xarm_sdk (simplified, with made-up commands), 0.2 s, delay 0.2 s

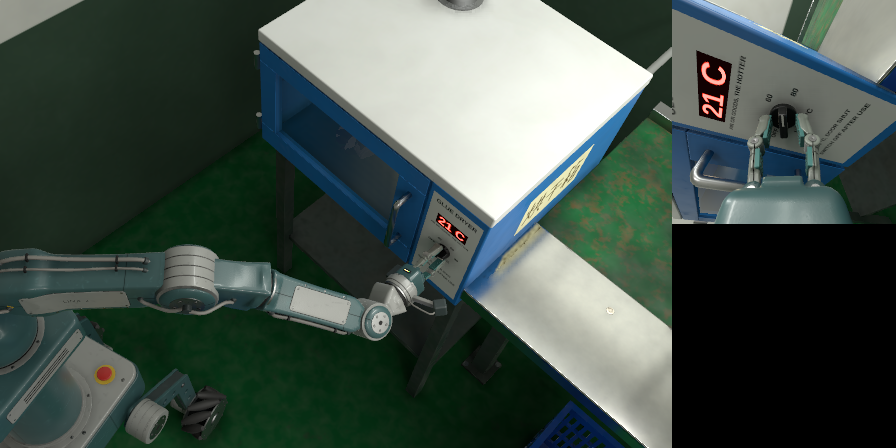R 570 -637 855, 96 -29 0, -12 -40 -91, 26. Base. Camera -207 -734 2117, 50 20 -84, 47 -88 6
arm.set_servo_cartesian([569.6, -637.4, 854.6, -90.2, -24.5, -106.5])
arm.set_gripper_position(317)
base.move(0.0, 0.0, 0.0)

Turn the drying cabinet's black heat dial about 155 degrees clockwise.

arm.set_servo_cartesian([556.7, -632.6, 855.3, -90.2, -24.6, -106.5])
arm.set_gripper_position(801)
base.move(-0.1, 0.0, 0.0)
